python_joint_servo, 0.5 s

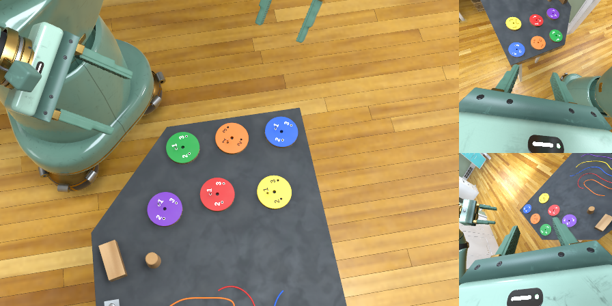R joints 118 50 -38 136 -132 119 33, 506 -158 244, 66 40 -64, 28 -92 -28, 68. L joints 97 46 -43 105 -107 103 -56, 591 143 137, 10 -69 -71, -99 -16 1, 64. Torso joints 61. Camera 810 -320 849, -20 30 -93, 81 58 1
right.servo_j([2.053, 0.879, -0.660, 2.373, -2.305, 2.082, 0.577])
right.gripper.move(0.068)
left.servo_j([1.698, 0.810, -0.742, 1.833, -1.860, 1.798, -0.969])
left.gripper.move(0.064)
torso.move(0.061)

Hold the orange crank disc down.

right.servo_j([2.018, 0.679, -0.993, 2.276, -2.495, 2.033, 0.534])
right.gripper.move(0.008)
left.servo_j([1.805, 0.525, -0.981, 1.684, -2.124, 1.759, -0.748])
left.gripper.move(0.046)
